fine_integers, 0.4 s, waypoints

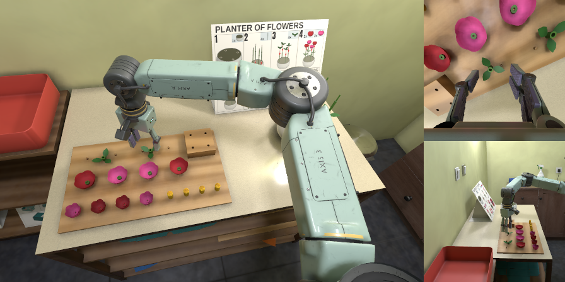R 603 419 59, 0 0 -100, 18 98 0, 62. Base. Camera 229 197 629, 59 3 -81, 13 -99 6
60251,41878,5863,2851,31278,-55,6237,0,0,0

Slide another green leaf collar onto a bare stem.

60271,41935,3707,2983,31265,-46,4792,-1,-2,0
